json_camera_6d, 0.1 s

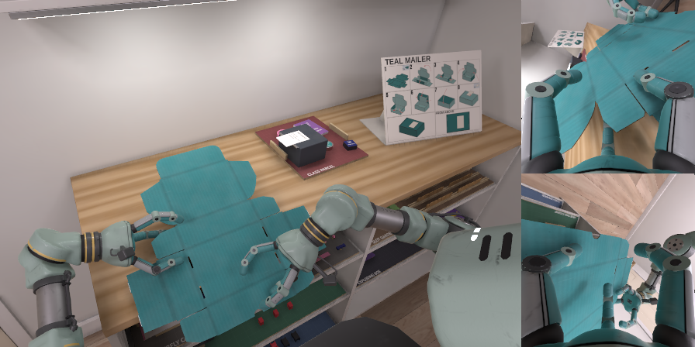R 3 244 716, -66 74 12, -57 -39 -73, 85, tips 0 -50 146, 44 25 146, -44 25 146. L -194 144 749, 86 -1 52, 26 88 -41, 85, tips 0 51 147, 44 -25 146, -44 -25 146. Base. Camera 650, 3 -79 -62
{"right": {"position": [0.003, 0.244, 0.716], "rotation": [0.490, 0.547, -0.679, -0.566, -0.392, -0.725], "gripper": 0.085, "thumb": [0.000, -0.050, 0.146], "index": [0.044, 0.025, 0.146], "middle": [-0.044, 0.025, 0.146]}, "left": {"position": [-0.194, 0.144, 0.749], "rotation": [0.450, -0.480, -0.753, 0.257, 0.877, -0.405], "gripper": 0.085, "thumb": [0.000, 0.051, 0.147], "index": [0.044, -0.025, 0.146], "middle": [-0.044, -0.025, 0.146]}, "base": [0.000, 0.000, 0.000]}

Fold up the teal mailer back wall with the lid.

{"right": {"position": [0.003, 0.244, 0.716], "rotation": [0.490, 0.548, -0.678, -0.566, -0.392, -0.725], "gripper": 0.085, "thumb": [0.000, -0.051, 0.146], "index": [0.044, 0.025, 0.146], "middle": [-0.044, 0.025, 0.146]}, "left": {"position": [-0.163, 0.137, 0.763], "rotation": [0.449, -0.480, -0.753, 0.258, 0.877, -0.405], "gripper": 0.086, "thumb": [0.000, 0.051, 0.147], "index": [0.044, -0.025, 0.147], "middle": [-0.044, -0.025, 0.147]}, "base": [0.000, 0.000, 0.000]}
